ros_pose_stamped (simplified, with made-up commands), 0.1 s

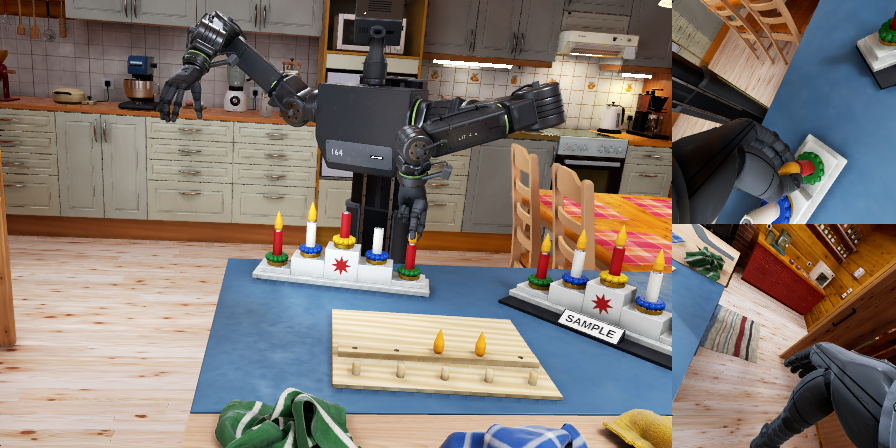R 494 -282 336, 0 0 -100, 100 0 0, 81, tips 13 -10 103, 18 89 104, 3 90 105, -11 90 102, -24 88 86. L 390 251 125, 37 2 -93, 93 6 38, 12, tips 17 -26 104, 20 -52 105, 5 -50 103, -8 -36 47, -18 -35 42. Base. Camera 1595 601 480, -88 -39 -26, -42 90 7
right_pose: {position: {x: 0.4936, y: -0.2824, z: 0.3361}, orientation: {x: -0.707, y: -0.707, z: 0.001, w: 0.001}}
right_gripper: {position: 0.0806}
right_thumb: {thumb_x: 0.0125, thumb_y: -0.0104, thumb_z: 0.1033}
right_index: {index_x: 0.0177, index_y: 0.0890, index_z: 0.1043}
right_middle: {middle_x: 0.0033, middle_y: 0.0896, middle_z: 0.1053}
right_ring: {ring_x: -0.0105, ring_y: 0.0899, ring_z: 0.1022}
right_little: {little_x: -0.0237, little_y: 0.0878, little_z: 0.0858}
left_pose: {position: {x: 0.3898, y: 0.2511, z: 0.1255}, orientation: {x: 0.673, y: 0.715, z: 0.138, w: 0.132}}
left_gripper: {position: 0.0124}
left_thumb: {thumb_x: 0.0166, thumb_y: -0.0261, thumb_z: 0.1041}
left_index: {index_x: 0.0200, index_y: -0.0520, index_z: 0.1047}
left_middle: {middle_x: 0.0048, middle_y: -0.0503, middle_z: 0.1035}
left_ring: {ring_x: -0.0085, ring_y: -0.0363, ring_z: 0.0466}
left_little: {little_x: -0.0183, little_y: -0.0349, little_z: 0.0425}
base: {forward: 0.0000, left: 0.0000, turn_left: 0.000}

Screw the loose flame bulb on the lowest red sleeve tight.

right_pose: {position: {x: 0.4936, y: -0.2823, z: 0.3364}, orientation: {x: -0.707, y: -0.707, z: 0.001, w: 0.000}}
left_pose: {position: {x: 0.3890, y: 0.2505, z: 0.1259}, orientation: {x: 0.682, y: 0.706, z: 0.138, w: 0.132}}
left_gripper: {position: 0.0000}
left_thumb: {thumb_x: 0.0101, thumb_y: -0.0410, thumb_z: 0.0991}
left_index: {index_x: 0.0193, index_y: -0.0458, index_z: 0.1029}
left_middle: {middle_x: 0.0049, middle_y: -0.0463, middle_z: 0.1015}
left_ring: {ring_x: -0.0086, ring_y: -0.0366, ring_z: 0.0463}
left_little: {little_x: -0.0180, little_y: -0.0349, little_z: 0.0425}
